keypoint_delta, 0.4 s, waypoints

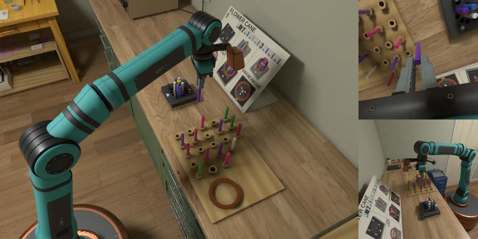R 76 652 713, 0 100 0, -24 0 97, 11. Camera 861, 0 77 64, 100 0 0

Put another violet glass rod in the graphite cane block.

R456507622497499512502499492
